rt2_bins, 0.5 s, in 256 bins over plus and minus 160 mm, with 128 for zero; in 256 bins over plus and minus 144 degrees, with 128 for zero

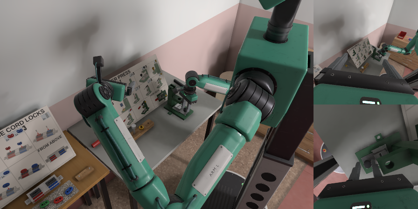R 386 -172 59, 5 9 -99, 83 -56 -1, 33. L 499 332 570, 26 -88 -39, -97 -24 -10, 110. Base. Camera 96 883 1081, 30 -67 -68, -91 -42 1

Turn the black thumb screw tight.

0 122 128 130 128 128 183 178 128 127 128 128 128 128 0 128 128 128
